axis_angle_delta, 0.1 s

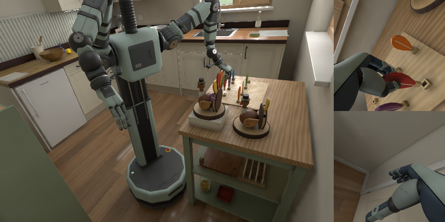R 452 -294 355, 0 0 -100, 100 0 0, 81, tips 13 -10 103, 18 89 104, 3 90 105, -11 90 102. L 241 537 146, -6 14 -99, -93 -37 0, 3, tips 12 -28 104, 20 -43 105, 6 -45 105, -8 -34 52. Base. Camera 977 -443 699, -71 45 -55, 60 79 -11

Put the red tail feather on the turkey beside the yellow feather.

right position: 0.0 0.0 0.0; rotation: 0.95 0.32 0.05 0.1
left position: 1.8 -0.7 4.2; rotation: -0.10 0.05 0.99 0.7; gripper: 0.0; thumb: 0.1 -1.3 -0.4; index: -0.2 0.7 -0.3; middle: -0.1 0.6 -0.3; ring: 0.0 0.0 -0.1
base: 0.0 0.0 0.0
